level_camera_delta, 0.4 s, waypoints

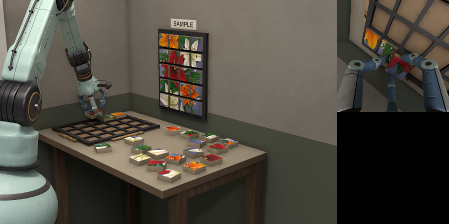R -292 479 1858, 19 92 35, -73 37 -58, 48, tips 0 -28 145, 30 14 147, -31 14 146. Base. Camera 542, 0 26 97, 100 1 0

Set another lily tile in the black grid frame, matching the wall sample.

R499506499502500501486i491498498m509498498
